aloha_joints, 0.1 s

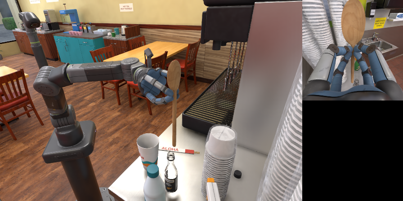R joints -99 -30 -109 77 66 -52 41, 529 -500 391, 40 -92 -3, -65 -26 -71, 5, tips 0 -11 144, 13 2 145, 4 11 145, -11 -2 144. Camera 410 -949 633, 11 87 -49, 99 -16 -6
[-1.723, -0.519, -1.901, 1.338, 1.153, -0.915, 0.717, 0.04, 0.000, -0.011, 0.144, 0.013, 0.002, 0.145, 0.004, 0.011, 0.145, -0.011, -0.002, 0.144]

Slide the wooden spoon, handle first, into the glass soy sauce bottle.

[-1.728, -0.521, -1.902, 1.334, 1.156, -0.920, 0.713, 0.00, 0.001, -0.004, 0.140, -0.001, 0.000, 0.137, 0.000, -0.004, 0.137, 0.002, 0.001, 0.137]
